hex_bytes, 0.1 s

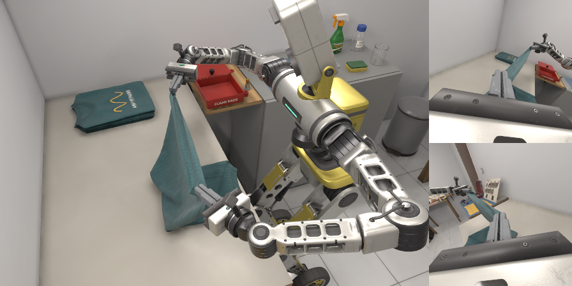R -150 669 1008, -25 10 -96, -97 0 25, 2. L -39 669 546, -66 11 74, 75 0 66, 2. Base. Camera 1748, -1 68 73, 100 1 0

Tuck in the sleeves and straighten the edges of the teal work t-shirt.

800800800800800800FD7800800800800800800F9C800800800
